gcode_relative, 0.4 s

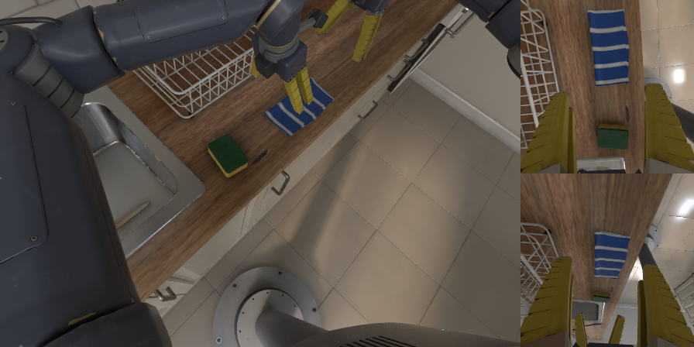R 723 -133 1046, -19 24 -95, -78 -62 0, 99. L 584 40 1045, 20 -24 -95, -78 -63 0, 106. Camera 176 185 1495, 40 -15 -91, -11 -99 11

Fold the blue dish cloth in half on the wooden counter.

T1 G91 G1 X-0.5 Y-1.2 Z1.8 A0.0 B0.0 C0.0 S105.3
T2 G91 G1 X-1.6 Y0.4 Z2.2
